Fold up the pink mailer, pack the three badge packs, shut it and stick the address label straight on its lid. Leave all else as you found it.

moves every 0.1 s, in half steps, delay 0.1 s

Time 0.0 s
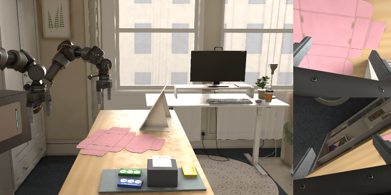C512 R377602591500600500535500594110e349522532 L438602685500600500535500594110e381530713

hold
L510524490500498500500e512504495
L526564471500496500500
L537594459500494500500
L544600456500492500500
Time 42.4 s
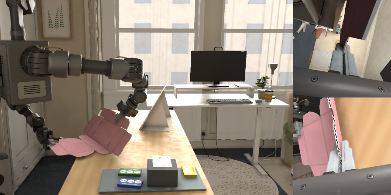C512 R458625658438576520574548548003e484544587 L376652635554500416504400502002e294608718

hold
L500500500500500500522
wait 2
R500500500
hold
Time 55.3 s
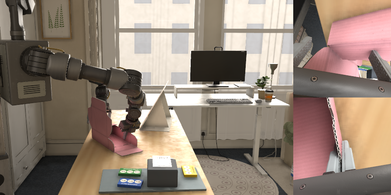C512 R469651665472587541583501556003e483557584 L428636684495577437600499491110e374559735

L510516506520532470500
L515516506520534465500
L517516507521534464472
L518512508520532465500
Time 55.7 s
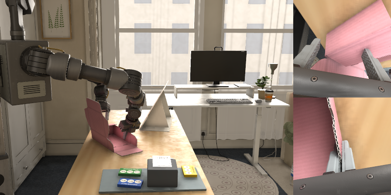C512 R469651665472587541583500555003e483557584 L430638685501586449593480468080e373557736

L516510505521532471500
L515508502520532473500
L520506502520532473490
L516506505518530476500
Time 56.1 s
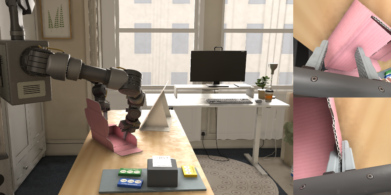C512 R469651665472587542584500555003e483557583 L434639686511591460576466445052e373555737

L511506504515526481500
L511504504512524484500
L512502503511524485500
L509502501509516489500
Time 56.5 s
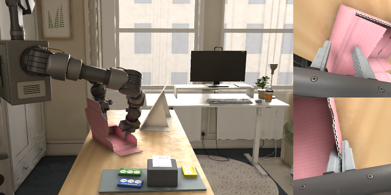C512 R470651665473587542584500554003e483557583 L437639687518593467558463428042e374553737

L504504500
hold
hold
L505510491506500506494
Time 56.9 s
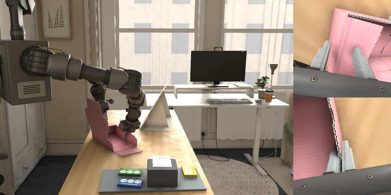C512 R470651665473587542584500554003e483557583 L438639687521593469551463422042e374552737

L507516483513500510500
L505524482522500515500
L498534487526500519500
L493540492527500520500
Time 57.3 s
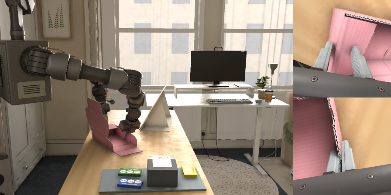C512 R470651665473587542584500554003e483557583 L439641685516596476553472420036e380551732

L492540493527500518500
L492536493523500516500
L493532496520500514490
L492524502511500509484
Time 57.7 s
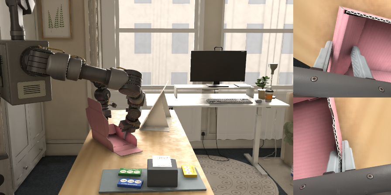C512 R470651665472587542584500554003e483557583 L438647684504600495555493416037e391551720

L491514508502500504465
L493508505
L493506505
hold
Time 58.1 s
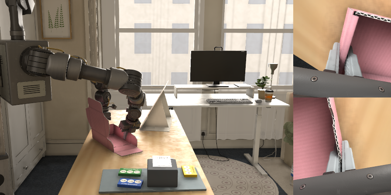C512 R470651665472587542584501555003e483557583 L436649686500600500555499416009e392552718

L498502499
L498500499500500500500
L498498499
hold
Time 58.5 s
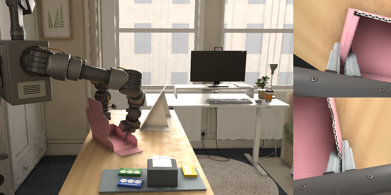C512 R470651665472587542584500555003e483557583 L436649686500600500555500416009e392552718

hold
R499506502501502498505 L500508500500502500505
L499516502
L496526502
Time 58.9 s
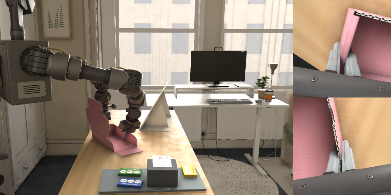C512 R470651665473587542584500555003e483557583 L435649686500600500555500416009e392552718

L495534504
L495540504
L495544504e499520495
L495546504
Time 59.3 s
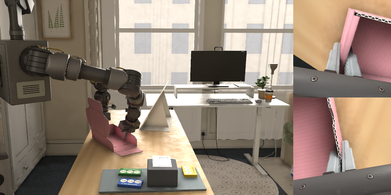C512 R469651665473587542584499555003e483557583 L435650686501600501555500417010e392552717

L495544504496500502505
L495542504
hold
hold
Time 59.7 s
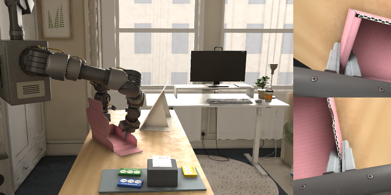C512 R469651665473587542584499555003e483558583 L436651686501600500555500417009e392553717

L495534504499500502505
hold
hold
hold
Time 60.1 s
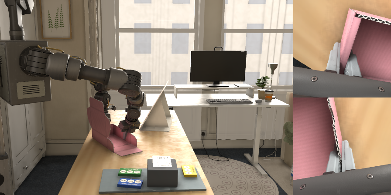C512 R469651665473586543584499555003e483558583 L435651686501600500555500417009e392553717

hold
hold
R502504504
hold
hold
R502504504500500500500
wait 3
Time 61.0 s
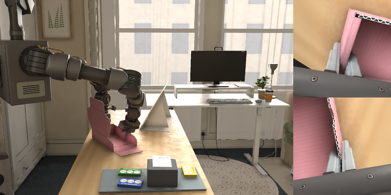C512 R469651665473586543584499555003e483558583 L436652686501600500555500416010e392553717

hold
R502504504499500502521 L495532504499500502490
hold
hold
hold
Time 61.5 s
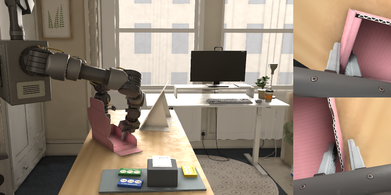C512 R469651665473586542584500555024e483558583 L436652686501600500555500416009e392553717

R506496501 L495528504
R509468492 L499516502
R514438483 L500504500
R518422476 L502502501
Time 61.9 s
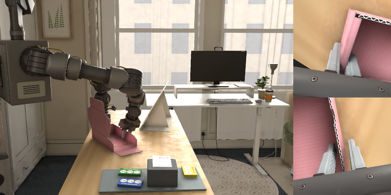C512 R470647664473586542584500555024e484556582 L436652686501600500555500416009e392553717

R524424470501500503476 L500502500497500501500
R539438465504500505500 L498500499490500497500
R556452463509500505500 L497500501483500490500
R562466464509500505500 L497498505476500486500
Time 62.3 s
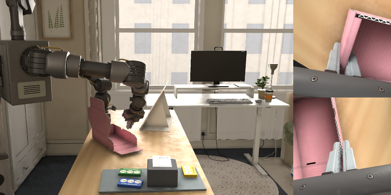C512 R477632657472585544584500554000e487546572 L436652686502600496555496416009e391553718

R554476471504500505500 L497498505475500483500
R530494480 L498496503475500483500
R502508485497502498500 L496496502477500484500
R461502480493506492500 L496496502480500486500
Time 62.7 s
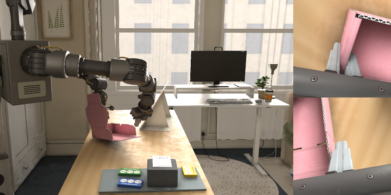C512 R486628652470583547584500554000e488543565 L435651687513597479553476419009e381556729

R429490480493514489500 L499498502485500489500
R421498505499520490500
R429514535502524492500 L501498498
R453522554504524493500
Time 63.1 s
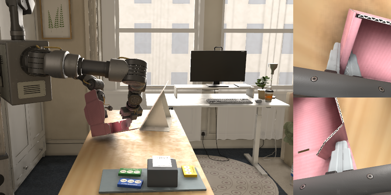C512 R473628651481586547589495545000e488543560 L435650687519594471551466421009e374558735

R472514544505518496500
R475484495502500501500e502484497
R476454438497484505500e507458451
R473450399497480505500
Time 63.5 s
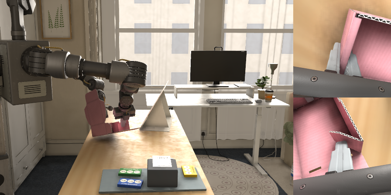C512 R467628655486586549592493538000e488546565 L435651688519594471552465422009e374558735

R468466387497480505500
R466476386496482507500
R464484394494484506500
R451496409495488504500
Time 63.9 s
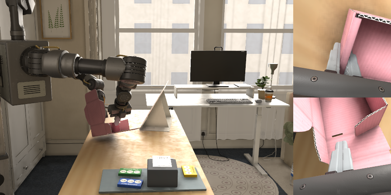C512 R460621632476586545587498550000e488539546 L435650687519594471551466421009e374558735

R440508431498488503500
R440528480497484505500e502512513
R453540526495476509500e512518567
R488530549492470509500
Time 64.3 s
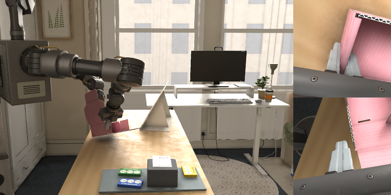C512 R448624622470586540581501559000e486540538 L435650687519594472551466421009e374558735

R521514547491468511500
R537504540492466509500
R533504535494466510500
R516506537494468510500
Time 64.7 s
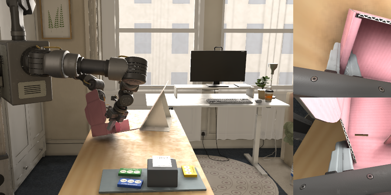C512 R452627632455585527564510576000e489541555 L435651688519594472552466422009e374558735

R497510542492468509500
R481514545493468508500
R469516542495470509500
R460516533496476507500
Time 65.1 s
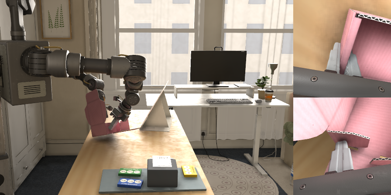C512 R451629640444582511544518588000e488540574 L435651687519594471552466422009e374558735

R462514522498484503500
R473510510499492502500
hold
hold
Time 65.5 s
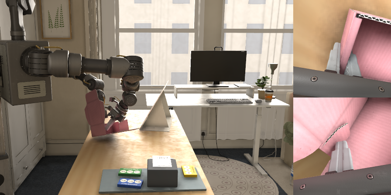C512 R445631644441581504535521591000e485542586 L435651687518594472550466421009e374558735

R503500499500504500500
R527488493496522500500
R555476485491540499500
R568470479488550500500
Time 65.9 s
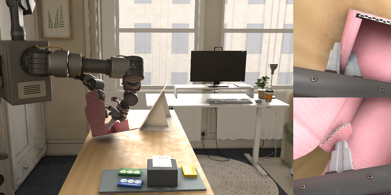C512 R449630643442581508544523587000e485542584 L435651687519594471551466421009e374558735

R564472477486552504500
R554476474487552506500
R545478473485550510500
R539480472484550512500
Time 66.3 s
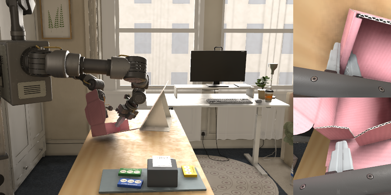C512 R461624638445581522571532563000e488541568 L435651687519594471551466421009e374558735

R538480471484548512500
R539480469484550512500
R539480469485548510500
R537482468485548510500
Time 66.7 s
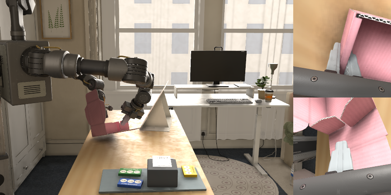C512 R469620632447579532585544530000e489541555 L435651687519594471551466421009e374558735

R536482470484550512500
R536482470484550512500
R537482468484548512500e492488449
R538486471486550513500
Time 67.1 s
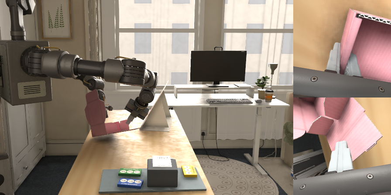C512 R477616625454579541585552494000e487541542 L435651687519594471551466421009e374558735

R535498472486550513500
R528528472485550514500
R519556474486548517500
R516576477487548518500
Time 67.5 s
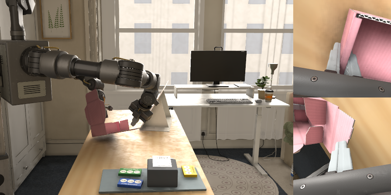C512 R483617620461579547573557463000e485541533 L435651687519594471551466421009e374558735

R513578482490544517500
R497560501492534514500
R480536523494520510500
R469520538494512506500
